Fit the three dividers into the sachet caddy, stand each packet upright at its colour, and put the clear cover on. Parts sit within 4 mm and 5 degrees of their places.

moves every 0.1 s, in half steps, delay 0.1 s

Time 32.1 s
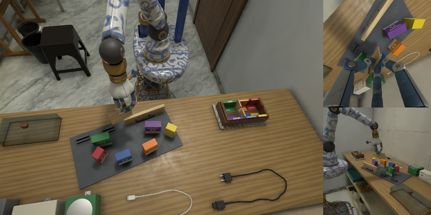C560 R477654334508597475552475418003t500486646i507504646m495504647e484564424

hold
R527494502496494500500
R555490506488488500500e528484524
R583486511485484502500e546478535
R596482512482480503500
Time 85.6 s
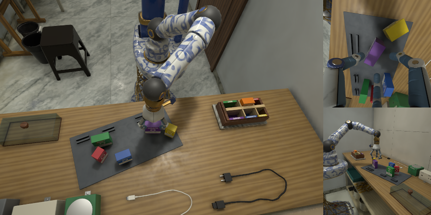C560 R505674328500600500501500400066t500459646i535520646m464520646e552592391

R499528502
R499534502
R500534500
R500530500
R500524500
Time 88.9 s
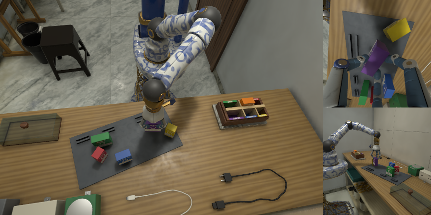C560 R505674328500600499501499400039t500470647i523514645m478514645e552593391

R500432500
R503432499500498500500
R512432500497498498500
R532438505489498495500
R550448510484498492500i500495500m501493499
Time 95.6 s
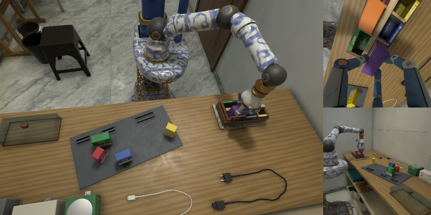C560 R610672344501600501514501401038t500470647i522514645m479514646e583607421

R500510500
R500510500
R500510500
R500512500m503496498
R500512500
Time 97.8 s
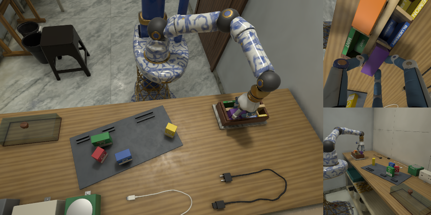C560 R610680344501600501514501401042t500467647i523515645m479515645e585610421

Rt500497499i504502500m496502500
Rt500498500i505502501m494502501
Ri504501501m494502501
Ri504501501
R500490500t500501500
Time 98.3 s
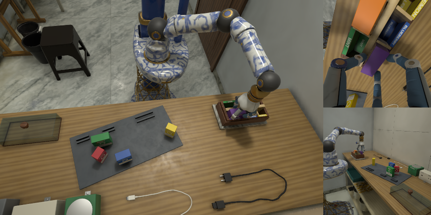C560 R610680344501600501514501401052t500464647i528517646m472517646e585610421

R500468500m498500500
R496448500
R492438498
R482436496496502500500
R463438491489502495500
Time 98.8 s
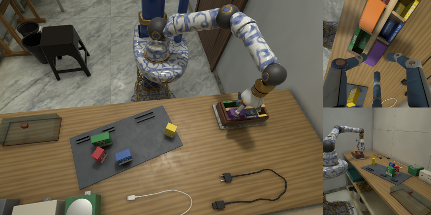C560 R608667344502600500513500401054t500465647i530518646m470517646e582605422

R451446491485502493500
R454464491487500494500
R467480492492500498500
R484492495
hold
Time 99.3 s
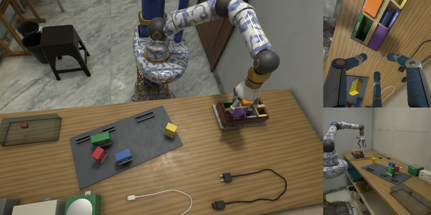C560 R599659342506599491512490401054t500465647i530518646m470517646e580597427

hold
R468486495490500496500t500499499i501500500m499501500e496488518
R434472485484502492500e486470531
R408464481480502490500t500499500e476458528
R399470478484502492500e472458516
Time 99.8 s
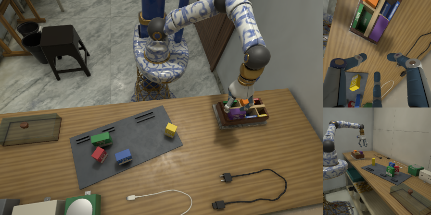C560 R590655340510598483511482402055t500464646i530518646m469518646e578594430

R392478476487502494500
R391486475492504498500
R390498473
R392508474503502502500
R392518474510502506500
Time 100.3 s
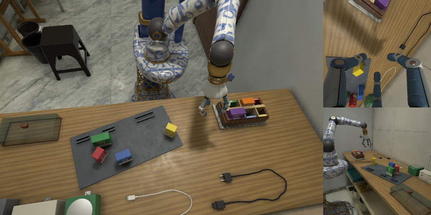C560 R558652332513596476508475404056t500464647i531518646m469518646e568583426

R395528476515504509500e484512427
R400540476519504511500e486526416
R404548477523502512500e482534411
R416556479523502512500
R435562484520502510500
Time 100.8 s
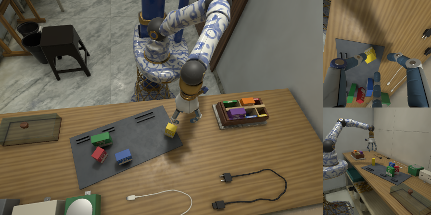C560 R534662327505600492508492401056t500464647i531518646m469518646e564587409

R460562492512502507500
R479556496
R494534499502500501500
hold
hold
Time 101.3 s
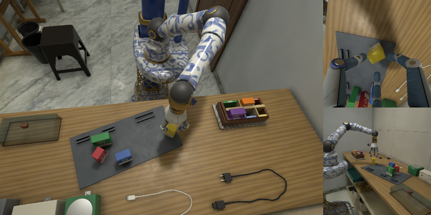C560 R527675326501600500507500400056t500464647i531518646m469518646e562596397

hold
hold
R500514500499500502500
R500528500
R501534498
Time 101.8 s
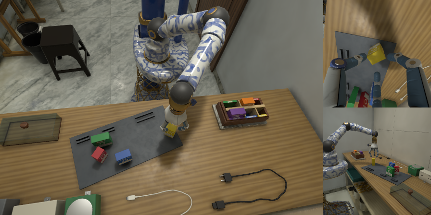C560 R527676326500600500507500400056t500464647i531518646m469518646e562596397

R500532500
R500530500
R500524500
R500514500
hold
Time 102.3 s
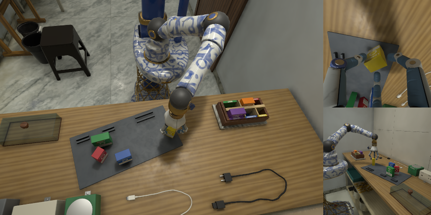C560 R527684326500600500507500400056t500464647i531518646m469518646e563599395

hold
Rt500503500i498499500m502499500
Rt500505500i496498500m504498500
Rt500505500
Rt500505500i496498500m504498500
Rt500505500i496498500m504498500
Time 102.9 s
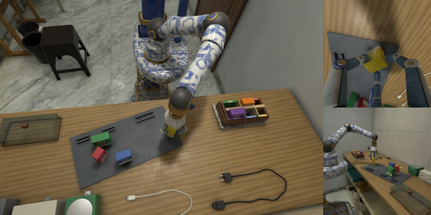C560 R527684326500600500507500400046t500470647i527516646m473516646e564600395

Rt500505500i496498500
Rt500505500i496497500m503498500
Rt500505500i496497500m503498500
Rt500500499i501500500m501499500
Rt500503498i496498498m504498498
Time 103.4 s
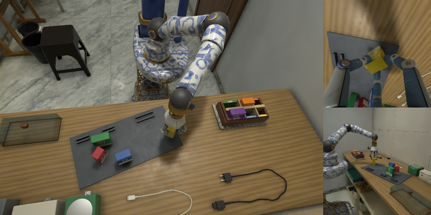C560 R527684326500600500507500400038t500475647i523514647m476514647e564600395

Rt500507497i491495496m508495497
Rt500506498i492496497m506496498
Rt500504499i495497499m504497499
Ri496497499
hold
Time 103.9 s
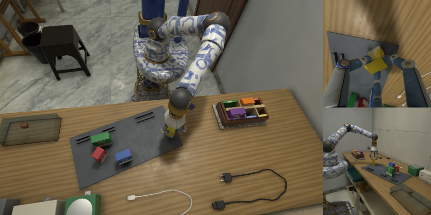C560 R527684326500600500507500400036t500475646i522513646m476514646e564600395

hold
R500474500
R500448500
R500434500
R500432500
R500430500t500505499i495497498m506496498
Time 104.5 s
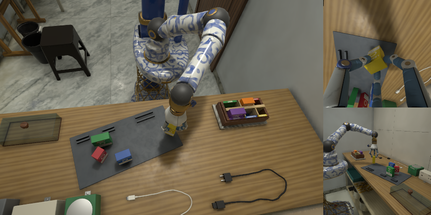C560 R527676326500600500507500400036t500475646i522513646m476514646e562596397

R500430500t500506498i494496497m507495497
R506428501498498499500
R514428504493496496500
R536438510484492492500
R556452516477490488500e511462570
